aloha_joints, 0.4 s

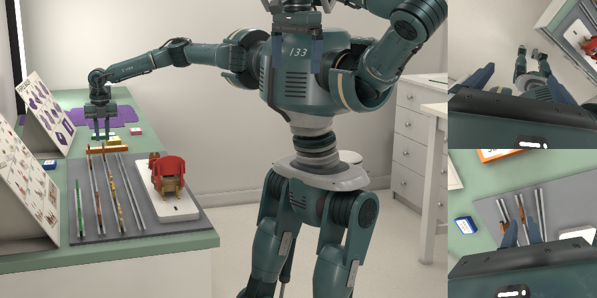R joints 95 91 -116 56 -78 73 77, 280 -727 94, 0 1 -100, -91 41 0, 22. L joints 136 49 -82 126 -40 104 -95, 237 166 431, 0 0 -100, 0 -100 0, 110. Torso joints 479. Base. Camera 1205 1122 620, -60 -75 -27, -78 62 -1
[2.365, 0.861, -1.430, 2.192, -0.691, 1.816, -1.653, 1.00, 1.666, 1.593, -2.024, 0.979, -1.361, 1.278, 1.345, 0.20, 0.479, 0.000, 0.000, 0.000]

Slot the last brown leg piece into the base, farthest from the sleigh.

[2.365, 0.862, -1.429, 2.193, -0.690, 1.816, -1.652, 1.00, 1.575, 1.545, -2.090, 0.935, -1.242, 1.167, 1.311, 0.20, 0.479, 0.000, 0.000, 0.000]
